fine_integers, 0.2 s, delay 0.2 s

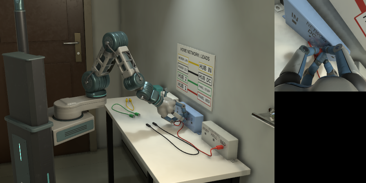R 437 -445 51, 66 -40 -64, -52 -85 -1, 10, tips 0 -17 159, 22 0 158, 0 12 160, 12 0 137. Base. Camera -942 -1349 666, 72 63 -28, 66 -75 0
43684,-44485,5099,25575,-7246,12011,1025,0,-1741,15922,2209,0,15778,0,1184,16018,1166,0,13729,0,0,0

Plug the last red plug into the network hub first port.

43887,-44484,5020,25583,-7239,12024,2334,0,-3004,15819,2197,0,15781,0,2052,16120,1173,0,13751,3,0,-1
